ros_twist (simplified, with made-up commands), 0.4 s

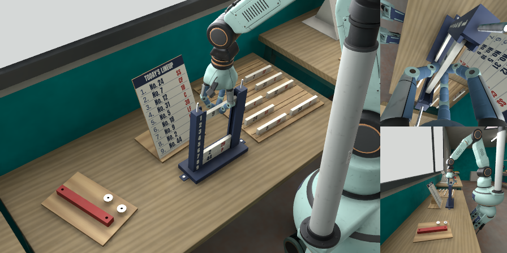R 355 128 226, -1 0 -100, 100 2 -1, 9, tips 0 -16 147, 10 6 144, -7 6 144. Base. Camera -317 796 1036, 55 -47 -69, -62 -78 3

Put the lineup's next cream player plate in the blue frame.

twist: {linear: {x: 0.000, y: -0.001, z: -0.219}, angular: {x: 0.00, y: 0.00, z: 0.00}}
gripper: {position: 0.000}
thumb: {thumb_x: 0.000, thumb_y: 0.000, thumb_z: 0.000}
index: {index_x: 0.000, index_y: 0.000, index_z: 0.000}
middle: {middle_x: 0.000, middle_y: 0.000, middle_z: 0.000}
cmd_vel: {linear: {x: 0.000, y: 0.000}, angular: {z: 0.000}}
